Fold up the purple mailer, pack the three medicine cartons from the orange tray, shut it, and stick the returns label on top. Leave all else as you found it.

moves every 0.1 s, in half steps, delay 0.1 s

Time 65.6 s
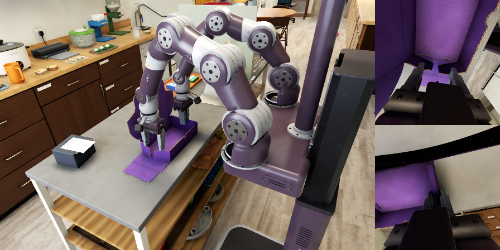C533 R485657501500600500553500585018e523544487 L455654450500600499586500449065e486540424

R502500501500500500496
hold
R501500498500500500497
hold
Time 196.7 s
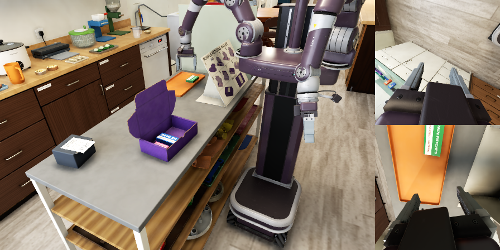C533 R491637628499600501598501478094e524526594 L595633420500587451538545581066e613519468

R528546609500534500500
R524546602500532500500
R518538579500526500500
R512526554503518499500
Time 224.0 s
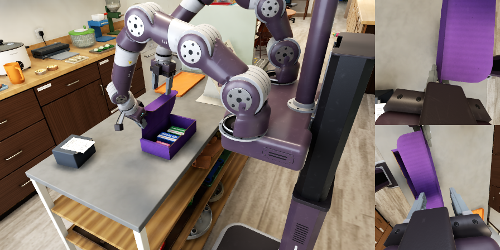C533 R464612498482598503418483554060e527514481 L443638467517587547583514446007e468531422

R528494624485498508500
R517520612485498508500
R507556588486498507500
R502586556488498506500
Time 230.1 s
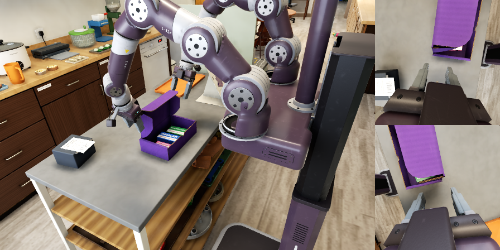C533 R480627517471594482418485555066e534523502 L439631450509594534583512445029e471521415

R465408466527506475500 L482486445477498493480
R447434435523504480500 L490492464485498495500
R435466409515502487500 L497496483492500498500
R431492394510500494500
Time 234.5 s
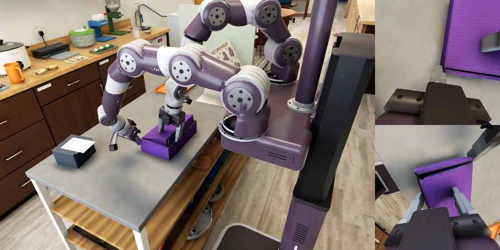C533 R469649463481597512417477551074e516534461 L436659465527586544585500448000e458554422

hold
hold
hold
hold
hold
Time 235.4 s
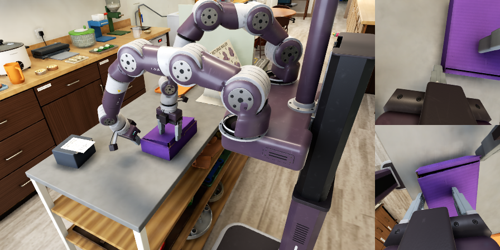C533 R470650463497600503415496553071e511534464 L436659465527586544585500448000e458554422

R495504502483500479500
R487506509494500493497
R487508509504500506500
R493510506508500515500
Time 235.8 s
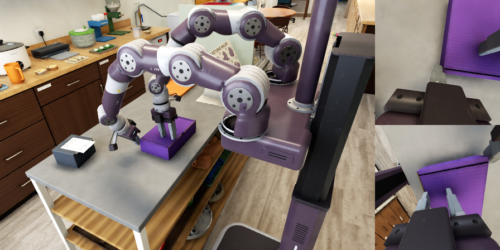C533 R469652464510599494416511553043e507540468 L436659465527586544585500448000e458554422

R498510504511500519500
R501510503510500516500
R502510501505500509500
hold
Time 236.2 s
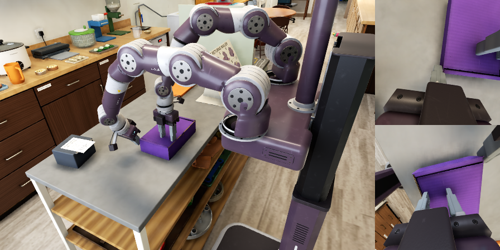C533 R468653464498600501415497553043e508538466 L436658465527586544585500448000e458554422

R502508501
hold
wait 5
R502500501497500496500 L493492497
R502488501496500494516 L480484491
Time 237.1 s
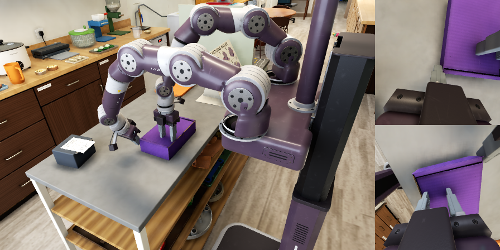C533 R468653464497600501415497553044e508538466 L436658465527586544585500448000e458554422

R506462507495500496500 L462472482494498508500
R512438517496500500500 L452466475489494519500
R532436544496500505500 L442460473484490528500
R552448571494500504500 L435460474483484532540
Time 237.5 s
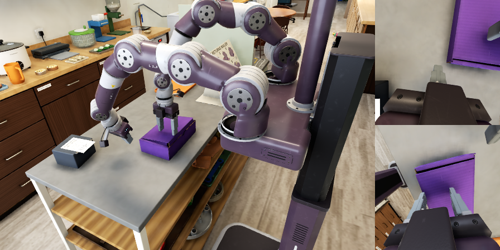C533 R469644467499600498415500553059e511533468 L426653461518590540587505450000e458550420

R562462589494500504500 L422462474480478537540
R563474596494500504500 L409466472478474542540
R563482596495500502500 L399466470478474547534
R565486595495500502500 L397462469479476550500
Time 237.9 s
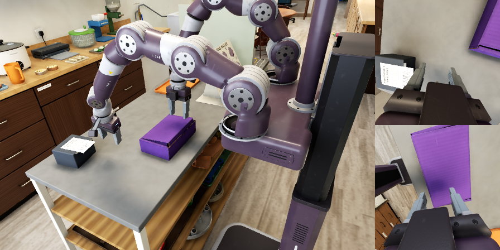C533 R482637486495600493415499553059e520522480 L408645454487595527590523463072e460541420

R565486595495500502500 L419468475485482541500
R565486595494500504500 L443476484492488531500
R564484593494500504500 L473488492
R560482588495500502500 L492494498
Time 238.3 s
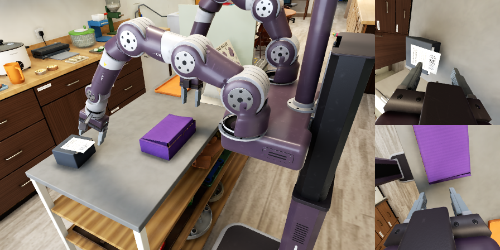C533 R495634506492599488415500553059e529518495 L393640450460590516585543470074e462539421

R548484572496500503500 L498496499498500504500
R534488549 L501498498
R517492524500500500500
R506496507
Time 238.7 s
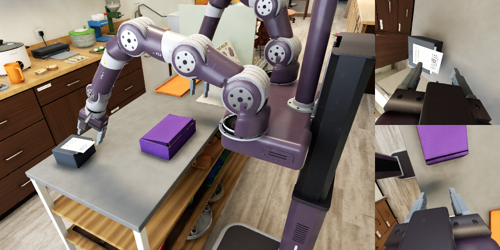C533 R504632520490598485415500553059e538516504 L392640450459590515585544470074e462539421

hold
hold
hold
hold
hold
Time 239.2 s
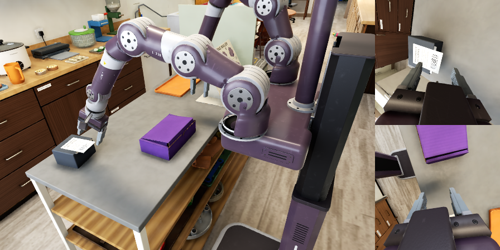C533 R504632520491598485415500553059e538516505 L392640450459590515585544470074e462539421

R501500498 L502498496
hold
hold
hold
R488502479503500499460
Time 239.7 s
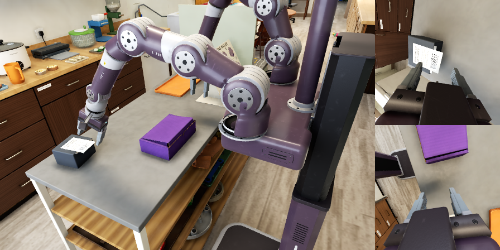C533 R504632520491598485415500553059e538516505 L392640449459590515585544470074e462539421

R471508453505498498460e465500475 Le499504502
R456516426507498494460
R447520406510498494477
R442522397512498494500
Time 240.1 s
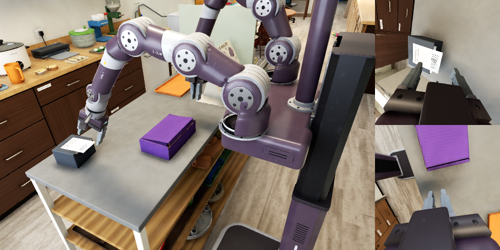C533 R498634511493599488415500552014e532517499 L392640450459590515585544470074e462539421

R442522395509498495500
R444522394509498495500
R450524396508498497500
R458528411505500498500 L502498501
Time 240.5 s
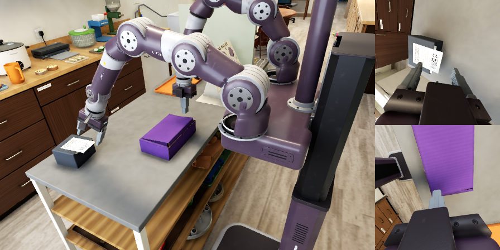C533 R486639489498600497414500551000e520521483 L392640449459590515585544470074e462539421

R466532431503500499500
R482538458
R494540484500500500500
R501534498
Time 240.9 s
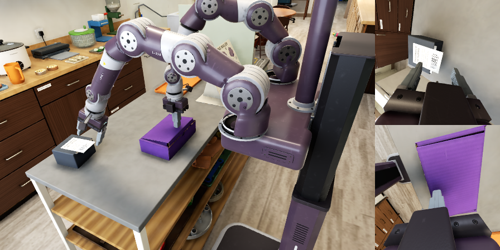C533 R478646474500600500414500551000e513529472 L392640449459590515585544470074e462539421

R502524501
R504516502
R504512502
R502510501
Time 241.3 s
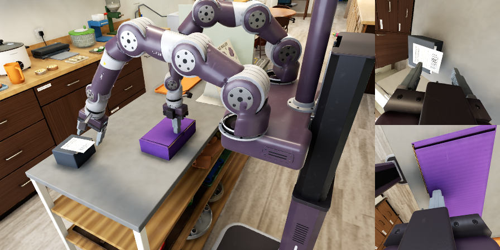C533 R478652473500600500414500551000e511534472 L392640449459590515585544470074e462539421

R502510501
R502508501
R502510501
R502512501
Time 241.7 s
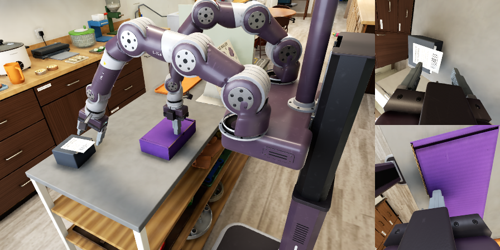C533 R478653473500600500414500551000e510535472 L392640449459590515585544470074e462539421

R502514501
hold
hold
hold
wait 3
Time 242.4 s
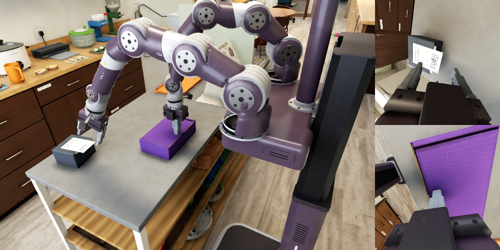C533 R478653473500600500414500551000e510535472 L392640449459590515585544470074e462540421

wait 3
R502510501
R502506501
R502502501
R502498501
R502494501
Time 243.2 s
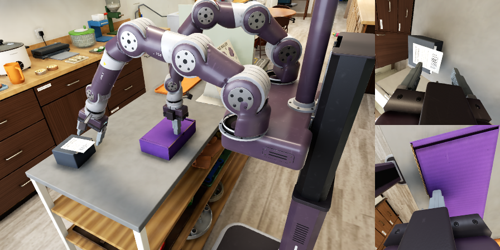C533 R478653473500600500414500551000e510535472 L392640449459590515585544470074e462540421

R503490499
R504482500
R504474500
R502466501
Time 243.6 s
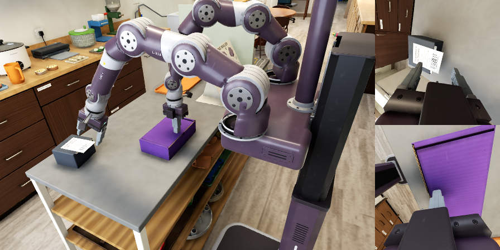C533 R478651473500600500414500551000e511533472 L392640449459590515585544470074e462539421

R502460501
R502472501
hold
hold
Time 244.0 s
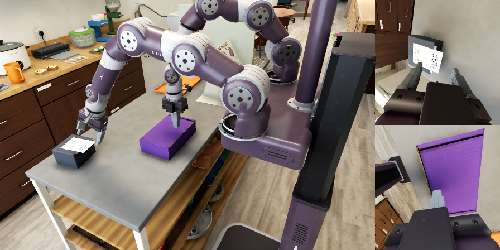C533 R478644473500600500414500551000e514528472 L392640449459590515585544470074e462539421

hold
hold
R514476518496500503540 L480518504
R524454538494500504540 L456538508500502500500
R534456558494500504540 L457554511
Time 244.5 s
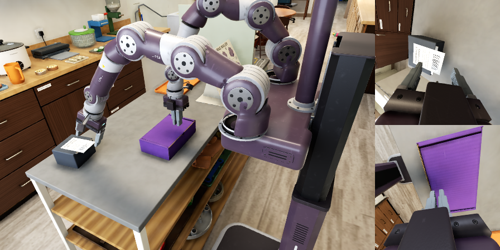C533 R479641476499600498414500551025e515526473 L389643450459590515585543470074e461542421

R543470572494500504521 L468556511
R549480579492500503500 L477538511
R550486581492500503500 L483514507
R550490581494500504500 L493498506
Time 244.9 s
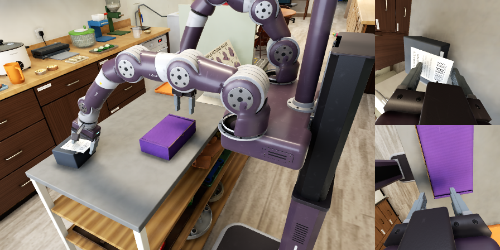C533 R488635491496600493414500551060e523518484 L381652452460590515585543469074e457558422

R550490581496500505500 L499490502
R550490581494500504500 L499482502
R549488579494500504500 L500478500500500500485
R543488569495500502500 L503474499
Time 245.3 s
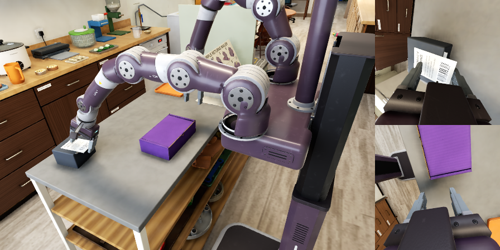C533 R498633508492599487414500551060e531516497 L380650452459590515585543469072e457559422

R532488555496500503500 L497466501501500503477
R517492530 L506486496
L508496497500500500482
R500498500 L512498494
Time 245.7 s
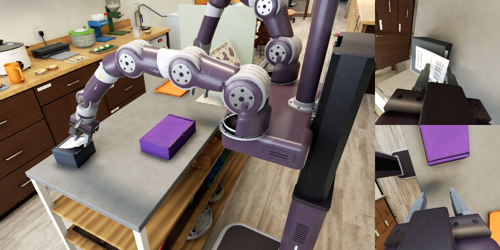C533 R504632518491598485414500551060e537516504 L382646452459590515585543469023e457554421

L512492494
hold
hold
hold
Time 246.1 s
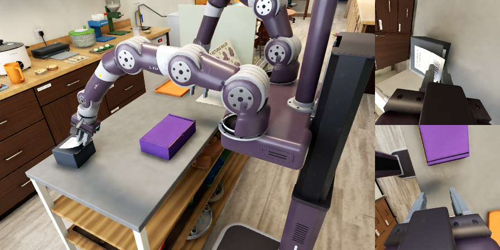C533 R504631518491598485414500551060e537516504 L383645452459590515585544469019e458552421

L501498498500500500481
hold
L503498499
hold
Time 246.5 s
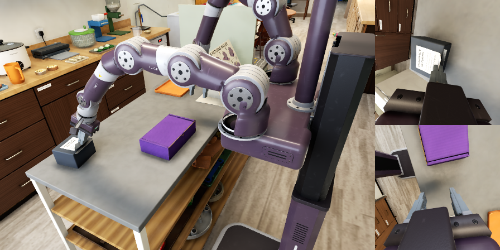C533 R503632518491598485414500551060e537516504 L382646452459590515585543469000e458552421

hold
hold
hold
hold
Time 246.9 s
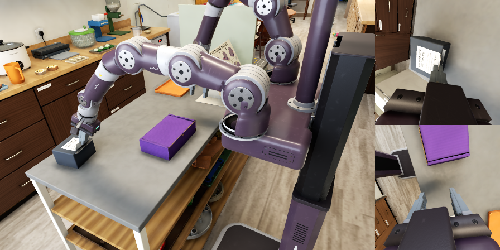C533 R503631518491598485414500551060e537516504 L383646452459590515585543469000e458552421

hold
Re504506495 L501490498
L500482500
L496470500
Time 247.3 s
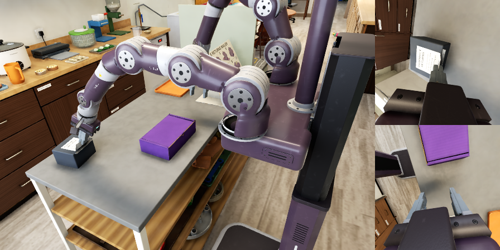C533 R503632518491598485414500551060e537516504 L383646452460590515585543469000e458552421

L492464503
R503500499 L489472504
L484472506
L484470506
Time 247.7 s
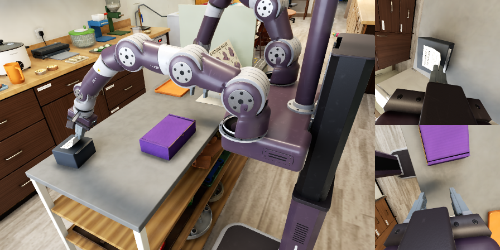C533 R504632518491598485414500551060e538516503 L381639452459590515585543469000e458550421

L487466505
L489462504
L489458504
L495452502
